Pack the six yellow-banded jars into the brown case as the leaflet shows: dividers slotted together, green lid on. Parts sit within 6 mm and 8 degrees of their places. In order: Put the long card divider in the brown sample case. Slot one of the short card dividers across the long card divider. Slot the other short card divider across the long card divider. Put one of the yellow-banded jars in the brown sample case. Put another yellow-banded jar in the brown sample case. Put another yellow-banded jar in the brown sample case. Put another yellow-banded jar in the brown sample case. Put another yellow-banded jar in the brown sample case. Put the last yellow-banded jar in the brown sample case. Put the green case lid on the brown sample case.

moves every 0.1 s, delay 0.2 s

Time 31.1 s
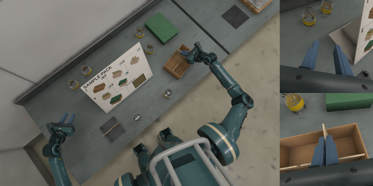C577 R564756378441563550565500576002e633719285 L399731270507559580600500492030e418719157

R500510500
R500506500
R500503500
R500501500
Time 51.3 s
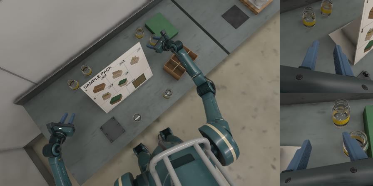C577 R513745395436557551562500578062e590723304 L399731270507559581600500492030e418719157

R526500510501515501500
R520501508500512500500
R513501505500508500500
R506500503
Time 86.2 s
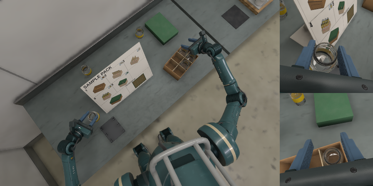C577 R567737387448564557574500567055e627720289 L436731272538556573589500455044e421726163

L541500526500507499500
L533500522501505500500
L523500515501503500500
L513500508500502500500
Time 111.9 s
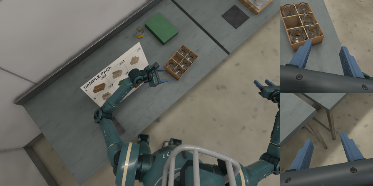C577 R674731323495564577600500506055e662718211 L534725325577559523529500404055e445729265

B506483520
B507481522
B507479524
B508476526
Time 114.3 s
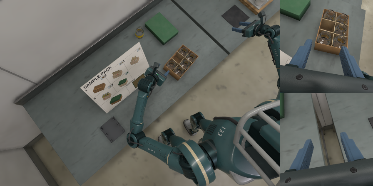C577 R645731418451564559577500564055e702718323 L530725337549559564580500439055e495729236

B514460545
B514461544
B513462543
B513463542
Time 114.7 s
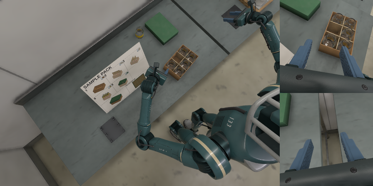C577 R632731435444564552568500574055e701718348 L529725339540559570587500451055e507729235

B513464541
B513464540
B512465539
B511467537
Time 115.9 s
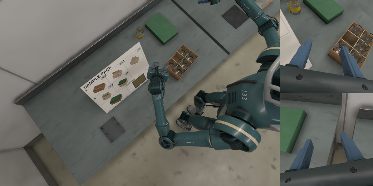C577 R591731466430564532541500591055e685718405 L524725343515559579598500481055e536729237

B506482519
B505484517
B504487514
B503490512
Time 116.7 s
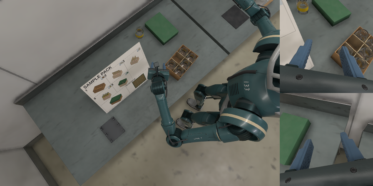C577 R577731473427564525532500595055e677718419 L522725344508559580600500491055e544729239

hold
hold
hold
hold
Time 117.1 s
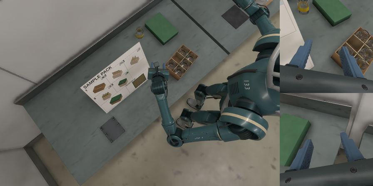C577 R577731473427564524531500595055e677718420 L522725344507559580600500491055e544729239

R500502500 L500502500
R500508500e500508500 L500508500e500508500
R500516500e500517500 L500516500e500517500
R500523500e500522500 L500523500e500522500
R500526500e500523499 L500526500e501523499
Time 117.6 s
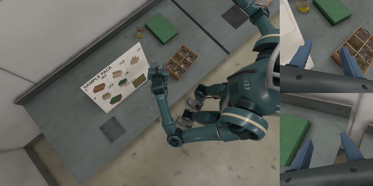C577 R577734473427564524531500595055e677722420 L522728344507559580600500491055e544732239

R500525500e500522499 L500526500e501523499
R500521500e500521500 L500522500e500521500
R500516500e500519501 L500516500e498519501
R500508500e499512501 L500507500e498512502
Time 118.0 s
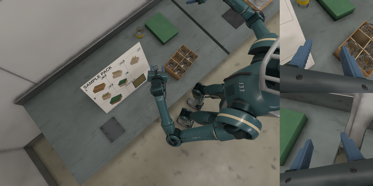C577 R577744473427564524531500595055e677731420 L522738344507559580600500491055e545742239

hold
hold
hold
hold
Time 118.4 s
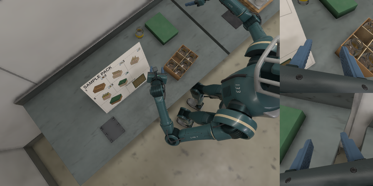C577 R577747473427564524531500595055e677734420 L522741344507559580600500491055e544745239

R490500493500499500513
R479500485500498501500
R468500478500497502500
R461500473500496502500
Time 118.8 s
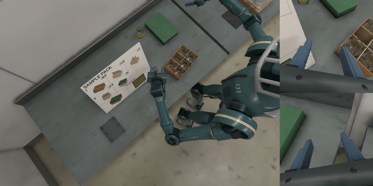C577 R574747471427564523530500595062e674735420 L522741344507559580600500491055e544745239

R456499469500495502500
R455498468501495502500
R456499469501495502500
R456499469500495502500
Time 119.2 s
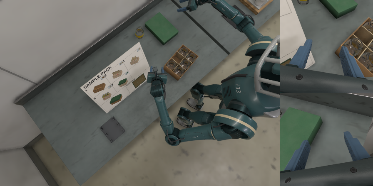C577 R557747460424562519524500597068e662739419 L522741344507559580600500491055e544745239

R455499468500495502500
R455499468500495502500
R456500468500495502500
R456500469501495502500
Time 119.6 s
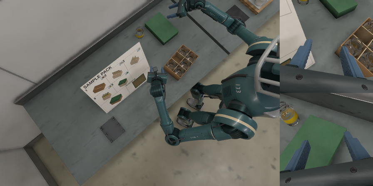C577 R538747446421560514517500599068e647741415 L522741344507559580600500491055e544745239

R456499469501495502500e462500485
R456499469500495502500e462498483
R460499471500496501500e466495484
R466499475500497501500
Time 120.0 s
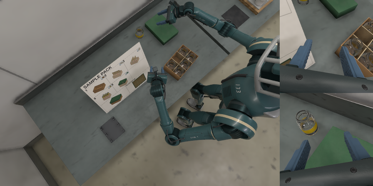C577 R519746433419558508510500600068e631740409 L522741344507559580600500491055e544745239

R476499482500498501500
R485500489500498501500
R493500495
hold
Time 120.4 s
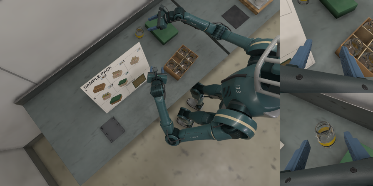C577 R506746423418557504505500600068e621738404 L522741344507559580600500491055e544745239

hold
hold
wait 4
R491508500501500500495
R481515500
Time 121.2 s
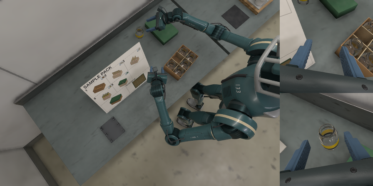C577 R505746422418557504505500600068e621738404 L522741344507559580600500491055e544745239

R476517499
R478514500
R481514500
R483513501
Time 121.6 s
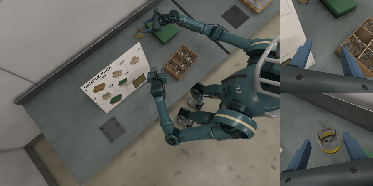C577 R498752422418557504505500600063e613735399 L522741344507559580600500491055e544745239

R485512501
R487510501
R492505501
hold
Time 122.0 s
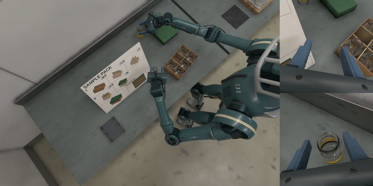C577 R490757423417556504505500600063e606730394 L522741344507559580600500491055e544745239

R500500500
hold
R500501500500500500460
R500500500500500500460
R500500500500500500460
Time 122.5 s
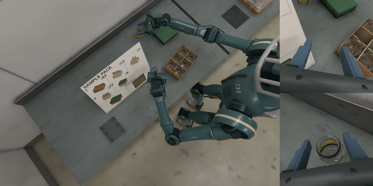C577 R489758423417556504505500600063e605729394 L522741344507559580600500491055e544745239

R500500500500500500460
R500500500500500500460
R500500500500500500490
R500498500500499500490
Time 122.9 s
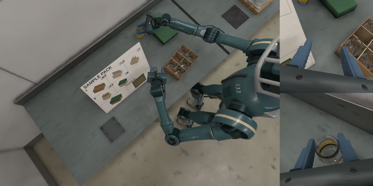C577 R489758423417556504505500600043e605729393 L522741344507559580600500491055e544745239

R500487500500497500490
R501473499500495500500
R505459495500491500500
R512453490500488500500
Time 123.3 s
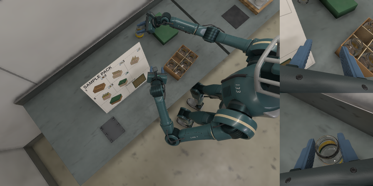C577 R489753422417556501501500600043e605727395 L522741344507559580600500491055e544745239

R522454485500486500500
R531462479500485500500e521510518
R540475474499486500500e527520516
R545486470499487500500
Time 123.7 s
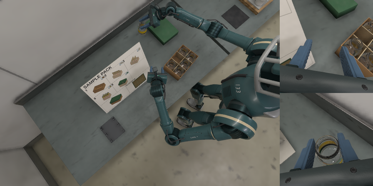C577 R498734416419556486482499598043e611727402 L522741344507559580600500491055e544745239

R548494469499488500500
R549498469499488499500
R549500469499488499500
R548500469499488500500
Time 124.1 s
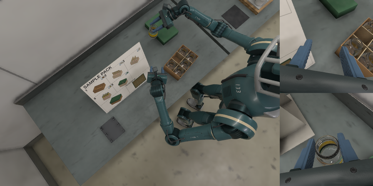C577 R518730404423556471465499594043e626736409 L522741344507559580600500491055e544745239

R549501469499487500500e532517505
R549501469499487500500
R549501469500488500500
R548501469500489499500
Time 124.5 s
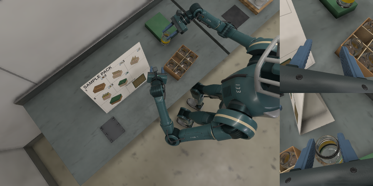C577 R539731391429556458449499586043e640743411 L522741344507559580600500491055e544745239

R547501471499490499500
R544501473499490500500e529508500
R534501479499492500500
R523501485499495499500
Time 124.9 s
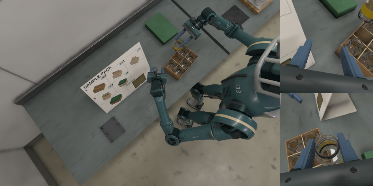C577 R559731379436556448437499577043e654747413 L522741344507559580600500491055e544745239

R512501492500497499500
hold
hold
hold
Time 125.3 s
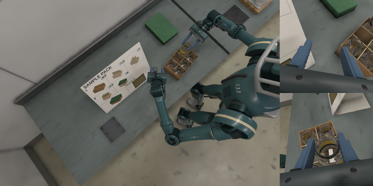C577 R565732375439557445433500574043e658747413 L522741344507559580600500491055e544745239

R489500490
R479502481499500499500
R479507482500500493500
R485511489501501487500
R488513495502501486500
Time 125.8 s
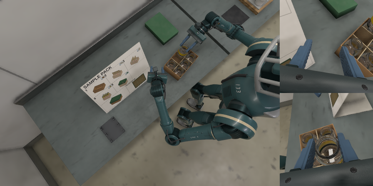C577 R560733370440558444433502574043e649747411 L522741344507559580600500491055e544745239

R489514497501500488500
R492511499
R495507500500500498500
R495504500
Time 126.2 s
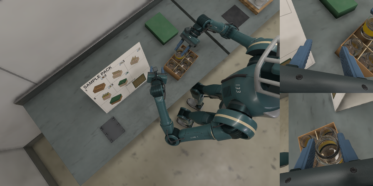C577 R555738368452569446434513574043e641745411 L522741344507559580600500491055e544745239

R494501499500500501500
R499500500500500506500
R507500501500500511500
R511502501499500514500
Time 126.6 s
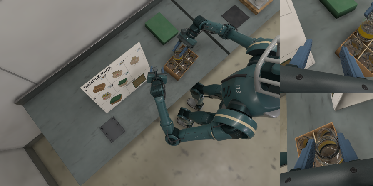C577 R552740367452569446434512574043e641746410 L522741344507559580600500491055e544745239

R510505501499500513500
R507512500499500508500
R504519500
R502528499e510510492
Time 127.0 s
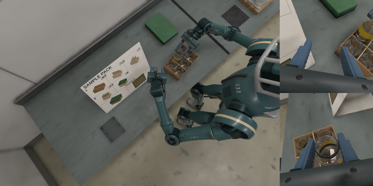C577 R556740368439557445433500575043e653751409 L522741344507559580600500491055e544745239

R500536498e508512490
R498543496502499495500
R495543494
R497531497502500496490
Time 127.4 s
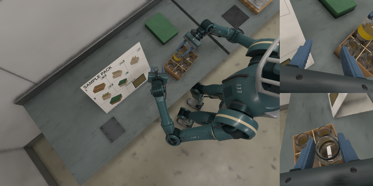C577 R558746369437554444433499574043e658754407 L523741344507559580600500491055e544745239

R499534498503500495490
R499534498503500493490
hold
hold
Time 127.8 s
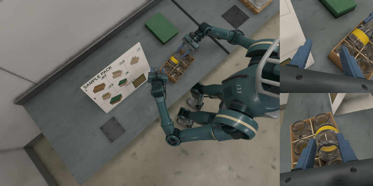C577 R557748368436551443433497574041e659755406 L523741344507559581600500491055e544745239

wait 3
R499525498502501494500
R499515499501500496500
R499507499500500498500
R500500499500500500500
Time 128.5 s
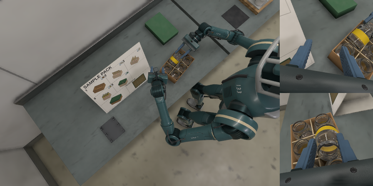C577 R557748368435550443433497574041e659755406 L523741344507559580600500491055e544745239

R500499499
R499502499501501499490
R500503500500500499490
R500504500500500499490
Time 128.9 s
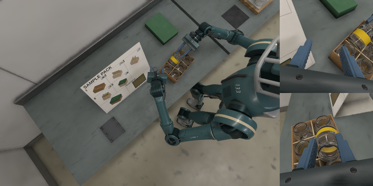C577 R557746368435550442432497574036e659755406 L522741344507559580600500491055e544745239

R500504500500500498490
hold
hold
R500500500500500500500
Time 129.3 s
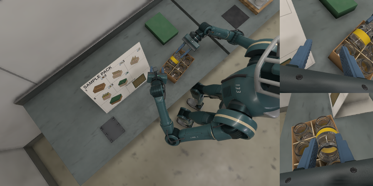C577 R557746368435550442433497574035e659755406 L522741344507559580600500491055e544745239

hold
hold
hold
R500501500500500500525
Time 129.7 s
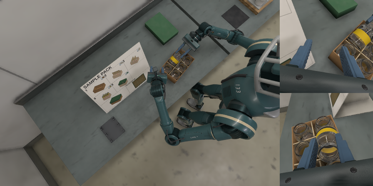C577 R557746368435549442433497574035e659755406 L522741344507559580600500491055e544745239

hold
hold
hold
hold
hold
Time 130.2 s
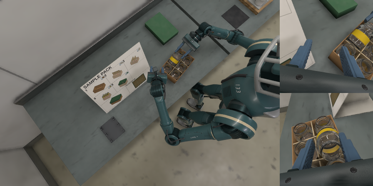C577 R557746368435549442433497574057e659755406 L522741344507559580600500491055e544745239

R501502501499500501500
R502506501497499502500
R504509503494498504500
R505509503492498506500
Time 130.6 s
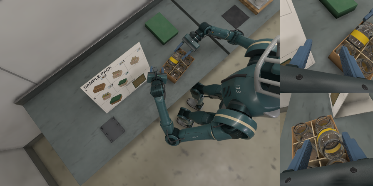C577 R558747368435548442432497574060e661756405 L522741344507559580600500491055e544745239

R505508504491499507500
R504506503493499505500
R503504502496499503500
R501502501498499502500
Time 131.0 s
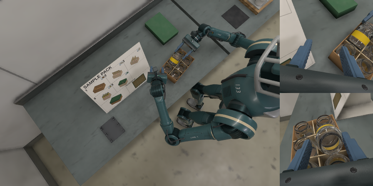C577 R559750370432535435431500572060e667760401 L522741344507559580600500491055e544745239

R500501500499500501500
R500500500
hold
hold
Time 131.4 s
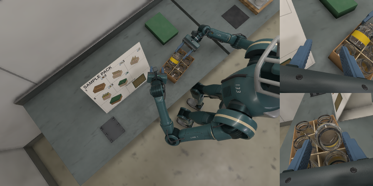C577 R560751370432532434430500572060e668760400 L522741344507559580600500491055e544745239

R499500500500497499500
R497500500501494499500
R496500500501492499500
R497500500501491499500
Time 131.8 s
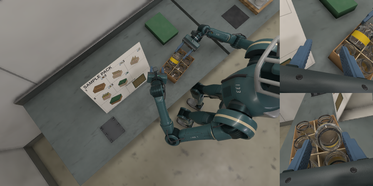C577 R559750370435533431428500569060e665760401 L522741344507559580600500491055e544745239

R497500501501492499500
R498500501501495499500
R499500500500497500500
hold
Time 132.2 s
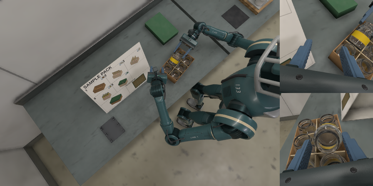C577 R558750371443534425420500561060e660758403 L522741344507559580600500491055e544745239

hold
hold
Re505491510
Re509480521
Re510474526
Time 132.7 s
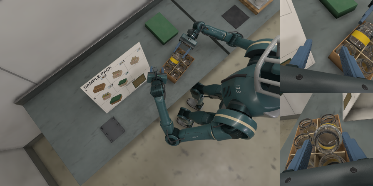C577 R558750370444534424420500560060e660757404 L522741344507559580600500491055e544745239

Re508473524
Re506473521
Re504473519
R501501500e503474517
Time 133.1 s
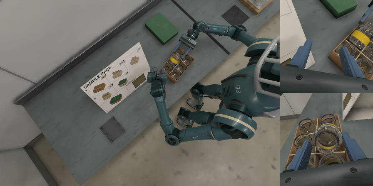C577 R558750370444534425420500560060e663745415 L522741344507559580600500491055e544745239

Re502474515
Re500475513
Re499477511
R500500501
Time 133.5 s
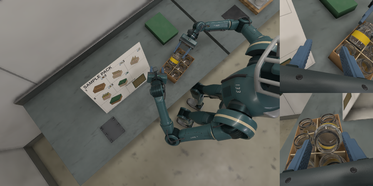C577 R558750370444534425420501560060e664734421 L522741344507559580600500491055e544745239

hold
hold
hold
R500500500500500500460
